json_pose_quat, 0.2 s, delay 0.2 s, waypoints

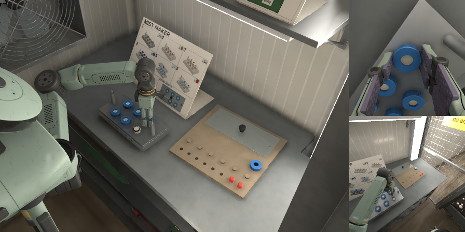R 650 56 63, 0 0 -100, -79 -61 0, 42. Camera 33 -721 1074, 49 50 -71, 71 -70 0
{"arm": {"position": [0.650, 0.056, 0.063], "rotation": [0.001, -0.897, 0.443, 0.000], "gripper": 0.042}}

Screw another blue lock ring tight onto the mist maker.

{"arm": {"position": [0.650, 0.055, 0.063], "rotation": [0.001, -0.640, 0.768, 0.000], "gripper": 0.035}}
